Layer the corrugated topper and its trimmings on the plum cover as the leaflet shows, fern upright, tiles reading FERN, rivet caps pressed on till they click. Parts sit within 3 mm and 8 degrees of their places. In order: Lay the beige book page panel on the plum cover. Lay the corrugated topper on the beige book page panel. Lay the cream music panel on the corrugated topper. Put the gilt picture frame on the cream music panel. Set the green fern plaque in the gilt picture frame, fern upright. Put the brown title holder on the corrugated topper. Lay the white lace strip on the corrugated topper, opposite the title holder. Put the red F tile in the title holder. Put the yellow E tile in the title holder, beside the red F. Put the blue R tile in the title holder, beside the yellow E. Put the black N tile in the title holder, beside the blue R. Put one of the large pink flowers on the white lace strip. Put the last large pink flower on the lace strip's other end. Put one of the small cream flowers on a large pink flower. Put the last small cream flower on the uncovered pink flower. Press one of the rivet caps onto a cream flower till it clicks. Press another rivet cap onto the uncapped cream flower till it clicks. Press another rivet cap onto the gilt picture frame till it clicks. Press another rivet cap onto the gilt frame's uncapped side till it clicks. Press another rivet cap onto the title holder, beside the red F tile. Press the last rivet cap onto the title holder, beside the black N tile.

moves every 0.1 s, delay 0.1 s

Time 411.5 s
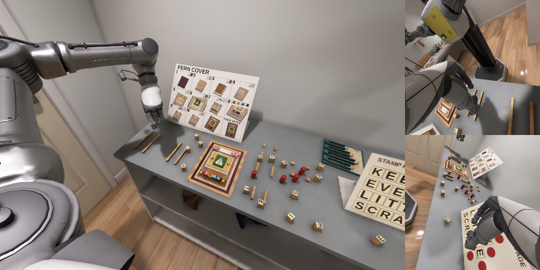C541 R642595286500600500443500582009t517533622i518569624m507547580r489543571e646529182 L451595376501600500466501594009t517467622i518430624m506453580r489456572e392528336 E526541

hold
hold
hold
L501499499
Le504496502
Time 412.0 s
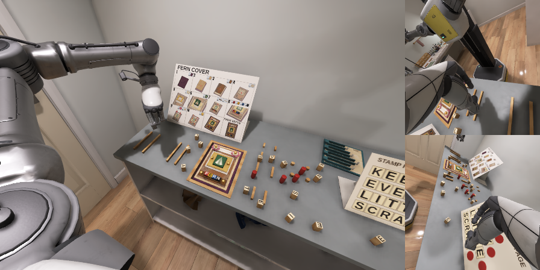C541 R641595286500600500443500582009t517533622i518569624m507547580r489543571e645529182 L452595375500600500466500594009t517467622i518430624m506453580r489456572e392528337 E526541

hold
hold
hold
hold
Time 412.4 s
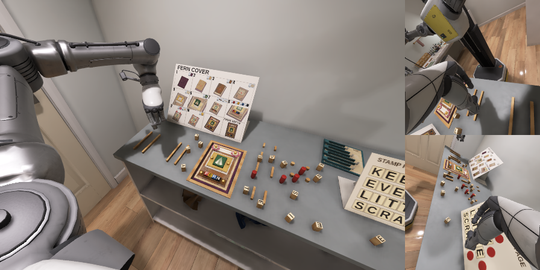C541 R641595286500600500443500582009t517533622i518569624m507547580r489543571e645529182 L452595375500600500466500594009t517467622i518430624m506453580r489456572e393527337 E526541

hold
hold
hold
hold
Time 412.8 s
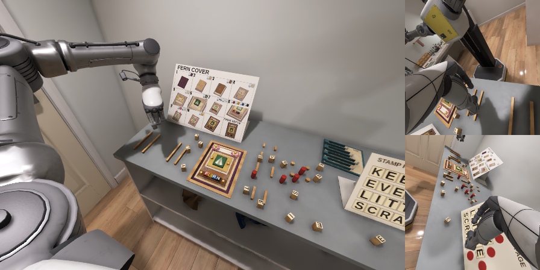C541 R641595286500600500443500582009t517533622i518569624m507547580r489543571e645529182 L452595375500600500466500594009t517467622i518430624m506453580r489456572e393527337 E526541

hold
hold
hold
hold
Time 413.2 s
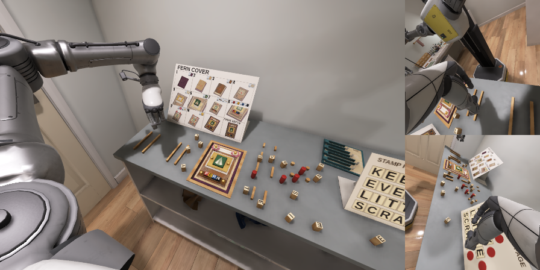C541 R641595286500600500443500582009t517533622i518569624m507547580r489543571e645529182 L452595375500600500466500594009t517467622i518430624m506453580r489456572e393527337 E526541

done
